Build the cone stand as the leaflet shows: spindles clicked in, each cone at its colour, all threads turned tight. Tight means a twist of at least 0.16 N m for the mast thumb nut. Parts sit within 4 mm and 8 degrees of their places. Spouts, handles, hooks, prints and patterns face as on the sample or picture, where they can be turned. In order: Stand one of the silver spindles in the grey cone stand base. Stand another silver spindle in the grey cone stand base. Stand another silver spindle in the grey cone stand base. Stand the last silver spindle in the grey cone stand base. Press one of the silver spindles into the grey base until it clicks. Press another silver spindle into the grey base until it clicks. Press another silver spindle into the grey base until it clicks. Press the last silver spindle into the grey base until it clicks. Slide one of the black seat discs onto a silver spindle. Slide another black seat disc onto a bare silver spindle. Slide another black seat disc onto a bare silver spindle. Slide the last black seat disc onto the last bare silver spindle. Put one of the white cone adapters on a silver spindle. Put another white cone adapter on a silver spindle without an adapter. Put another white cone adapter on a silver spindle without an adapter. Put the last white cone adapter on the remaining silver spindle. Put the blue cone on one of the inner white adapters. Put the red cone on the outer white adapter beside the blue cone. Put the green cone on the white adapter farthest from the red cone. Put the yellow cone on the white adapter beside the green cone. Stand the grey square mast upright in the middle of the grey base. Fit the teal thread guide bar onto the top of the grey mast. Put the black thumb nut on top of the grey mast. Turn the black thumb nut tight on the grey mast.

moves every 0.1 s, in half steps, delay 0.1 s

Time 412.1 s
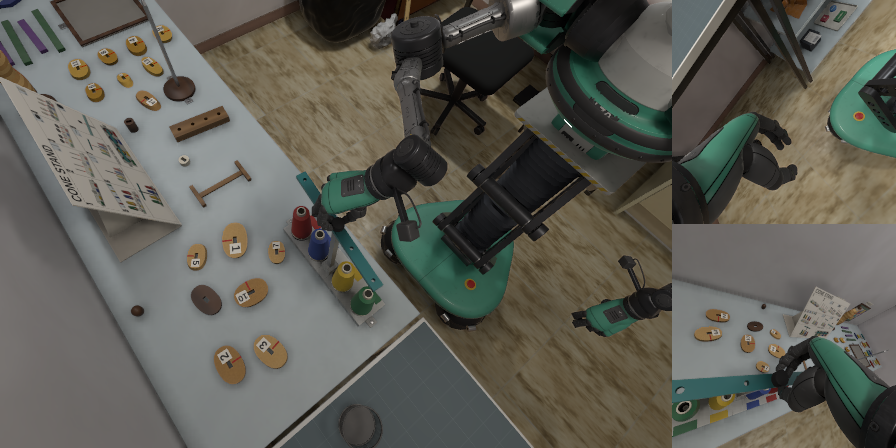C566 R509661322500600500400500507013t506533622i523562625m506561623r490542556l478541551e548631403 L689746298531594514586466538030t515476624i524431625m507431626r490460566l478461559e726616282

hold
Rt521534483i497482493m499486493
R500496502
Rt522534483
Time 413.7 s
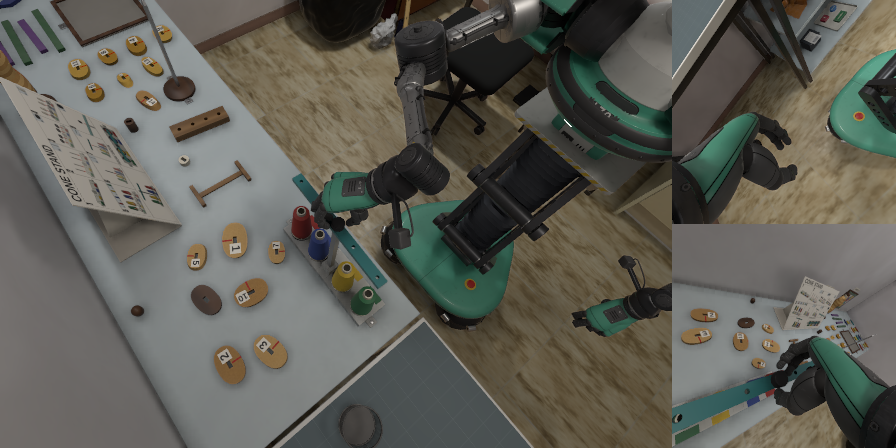C566 R509660322500600500401500514028t512525624i524569625m506567625r490541559l478540554e548630401 L689746298531594514586466538030t515476624i524431625m507431626r490460566l478461559e726616282

Rt502500500m500502500r500499505l501500504
Rm500501500l500500502
Rm500501500l500500502
Rr500500501
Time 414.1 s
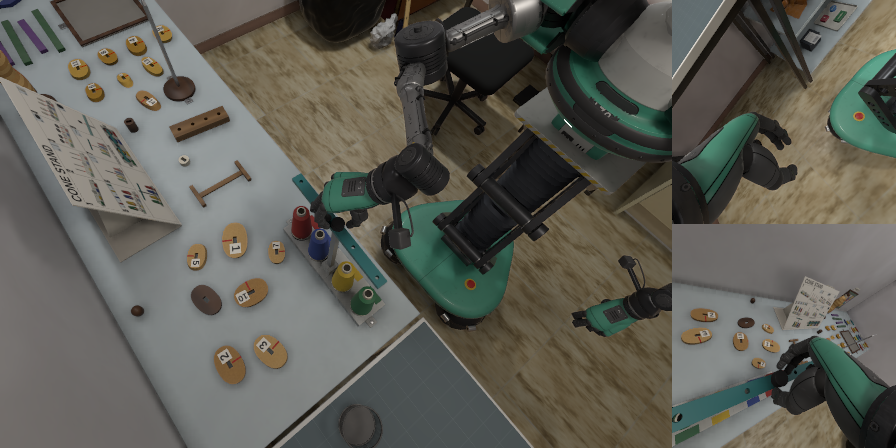C566 R509660322500600500401500514029t514525624i524569625m506569625r490540565l478539559e548630401 L689746298531594514586466538030t515476624i524431625m507431626r490460566l478461559e726616282

Rr500500501
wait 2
R500500500500470500500t501498500i500502500m500502500
R500500500500440500500
R498500502500422498500m500501500
